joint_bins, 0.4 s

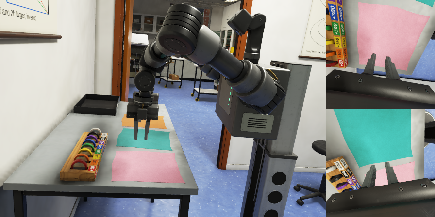R joints 115 0 -109 98 -68 22 96, 478 -7 123, 0 0 -100, -100 -3 0, 26. L joints 123 27 -123 118 -62 18 89, 471 207 123, 0 0 -100, -100 -4 0, 26. Torso joints 688. Base. Camera 406 1113 464, -1 -97 -25, -100 -1 9

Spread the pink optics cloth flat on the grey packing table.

116 100 127 107 130 123 127 60 120 157 120 148 125 106 124 60 128 128 128 128
